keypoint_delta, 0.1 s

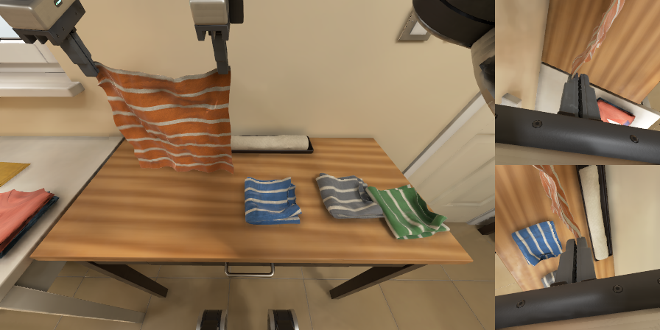R -50 112 390, 1 96 28, 1 -28 96, 2. L -323 117 390, -10 96 27, 6 28 -96, 2. Base. Head 0 46. Camera 1260, 0 72 70, 100 0 0

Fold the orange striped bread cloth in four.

R503503511500500501500503492 L496506509500503494503501503
